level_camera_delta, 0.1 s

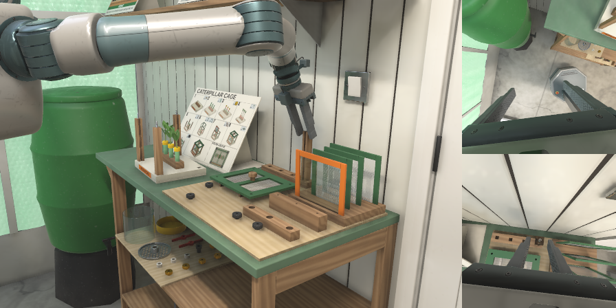R 233 272 1241, 35 91 23, 56 0 -83, 45. L -771 117 1492, 0 100 0, 86 0 -52, 128. Base. Camera 456, 0 26 96, 100 0 0

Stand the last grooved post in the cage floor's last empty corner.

R507518505500500500500 L500500500 B500500500
